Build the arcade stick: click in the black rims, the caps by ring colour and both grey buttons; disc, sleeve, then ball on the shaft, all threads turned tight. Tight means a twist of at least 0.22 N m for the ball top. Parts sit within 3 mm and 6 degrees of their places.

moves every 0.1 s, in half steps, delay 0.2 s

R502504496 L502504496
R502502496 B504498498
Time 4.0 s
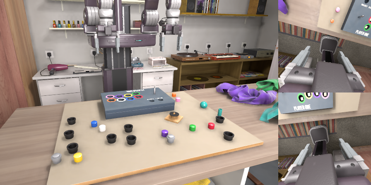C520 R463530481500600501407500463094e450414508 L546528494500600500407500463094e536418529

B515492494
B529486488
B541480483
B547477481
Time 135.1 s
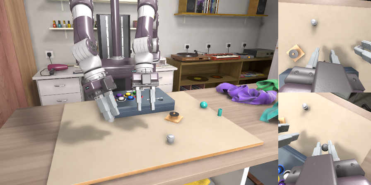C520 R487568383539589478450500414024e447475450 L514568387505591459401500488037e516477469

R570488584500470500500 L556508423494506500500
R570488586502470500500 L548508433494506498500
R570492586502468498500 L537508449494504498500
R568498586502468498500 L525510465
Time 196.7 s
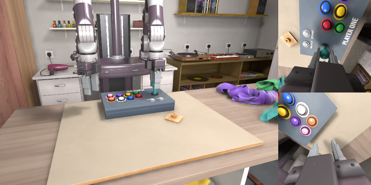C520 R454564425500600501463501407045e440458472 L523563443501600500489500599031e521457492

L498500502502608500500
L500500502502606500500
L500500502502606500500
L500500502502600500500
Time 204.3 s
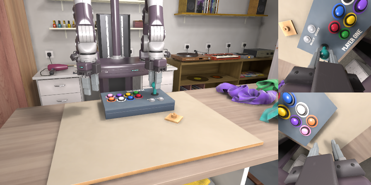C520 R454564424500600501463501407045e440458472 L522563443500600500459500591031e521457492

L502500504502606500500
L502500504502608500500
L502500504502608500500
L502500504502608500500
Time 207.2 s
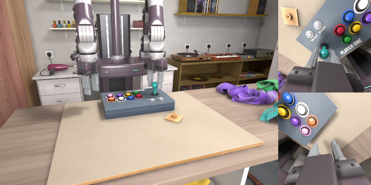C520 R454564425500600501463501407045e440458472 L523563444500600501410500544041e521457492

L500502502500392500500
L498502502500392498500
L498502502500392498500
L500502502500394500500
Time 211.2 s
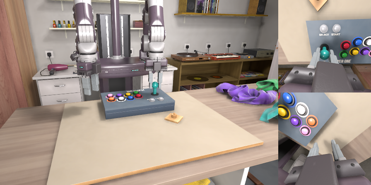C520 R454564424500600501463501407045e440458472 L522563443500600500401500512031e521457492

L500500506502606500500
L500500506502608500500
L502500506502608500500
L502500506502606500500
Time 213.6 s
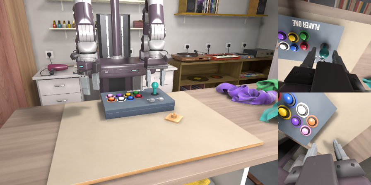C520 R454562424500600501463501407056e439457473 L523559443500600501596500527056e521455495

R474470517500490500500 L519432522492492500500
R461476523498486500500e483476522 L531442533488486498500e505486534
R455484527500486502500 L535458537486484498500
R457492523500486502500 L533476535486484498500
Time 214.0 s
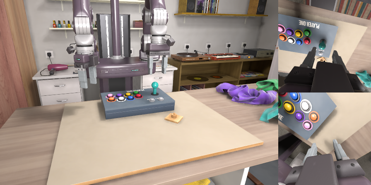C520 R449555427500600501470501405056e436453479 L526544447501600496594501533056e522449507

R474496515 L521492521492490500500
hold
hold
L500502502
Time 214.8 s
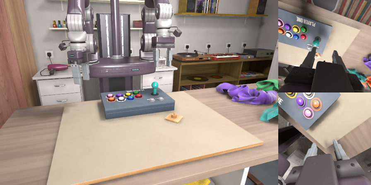C520 R443554430499600501476501403056e434451482 L531541452501599489592504540056e523446516

hold
hold
hold
hold
hold
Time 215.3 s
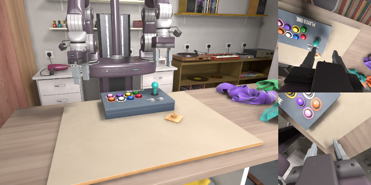C520 R443554430499600501476501403056e434451482 L531541452501599489592504540056e523446516

hold
hold
hold
hold
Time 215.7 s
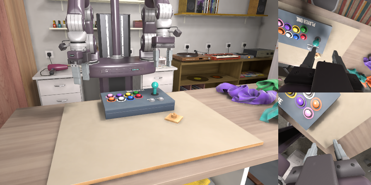C520 R443554430499600501476501403056e434451482 L531541452501599489592504540056e523446516

done
